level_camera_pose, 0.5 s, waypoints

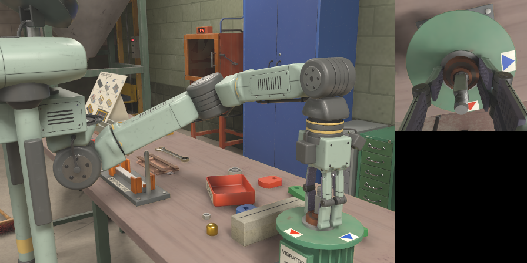R 217 320 693, -1 100 0, 34 0 -94, 45. Base. Camera 469, -1 23 97, 100 2 0
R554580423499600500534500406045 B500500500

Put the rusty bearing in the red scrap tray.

R554575423500600500534500406036
